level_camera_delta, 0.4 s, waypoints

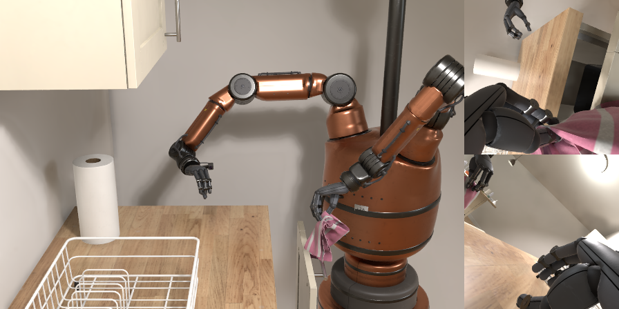R -90 725 1721, 25 74 -63, 27 -68 -68, 30, tips 13 18 104, 18 60 106, 3 61 105, -11 61 103. L 241 728 1540, -26 92 -30, 93 15 -33, 0, tips 13 -32 105, 21 -43 106, 3 -45 105, -11 -39 103. Camera 1694, 0 33 94, 100 1 0

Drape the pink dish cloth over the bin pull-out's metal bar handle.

R500500500t500500500i500500500m500500500r500500500 L493508506501533491500t502479492i496511495m500506497r500499500
